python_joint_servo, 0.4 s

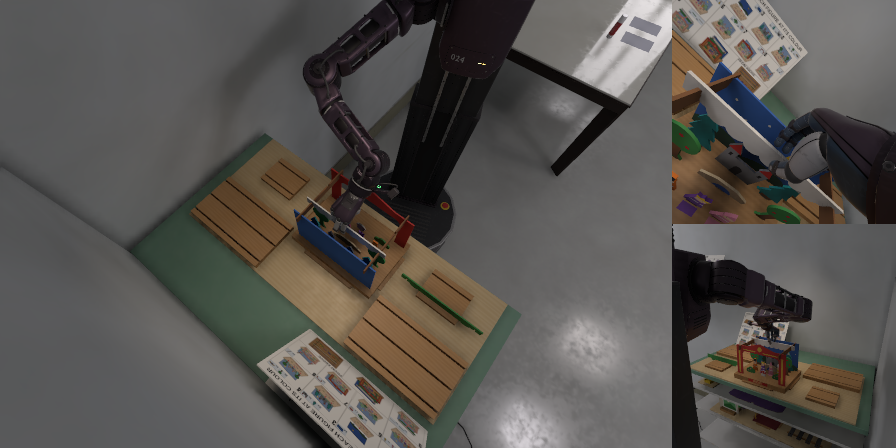R joints 66 41 -89 94 27 -73 85, 575 -186 1062, 6 -9 -99, 94 -33 9, 18, tips 12 24 104, 20 54 105, 5 54 105, -8 35 54, -18 33 49. Torso joints 886. Base. Camera 975 -73 1953, -40 -14 -90, -33 94 0
arm.servo_j([1.159, 0.712, -1.547, 1.647, 0.476, -1.282, 1.485])
arm.gripper.move(0.018)
arm.move_thumb(0.012, 0.024, 0.104)
arm.move_index(0.020, 0.054, 0.105)
arm.move_middle(0.005, 0.054, 0.105)
arm.move_ring(-0.008, 0.035, 0.054)
arm.move_little(-0.018, 0.033, 0.049)
torso.move(0.886)
base.move(0.000, 0.000, 0.000)

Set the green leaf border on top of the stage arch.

arm.servo_j([1.189, 0.726, -1.528, 1.684, 0.508, -1.320, 1.463])
arm.move_index(0.020, 0.055, 0.105)
arm.move_ring(-0.008, 0.034, 0.055)
